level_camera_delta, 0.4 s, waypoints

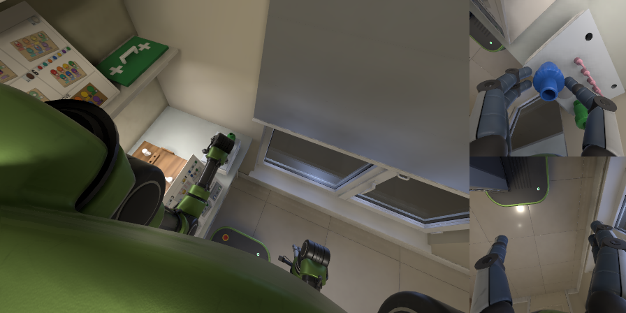R 250 922 -47, 5 99 10, 42 -11 90, 126, tips 0 -75 146, 12 74 147, -12 74 147. L -73 846 450, 1 100 -1, -38 1 92, 51, tips 0 35 146, 12 -33 147, -12 -33 146. Base. Head 25 62. Camera 991, 0 88 47, 100 0 0

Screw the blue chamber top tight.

R500500500i500500500m500500500 L501499502501380501501t500499500i500501500 B500500500 E500500
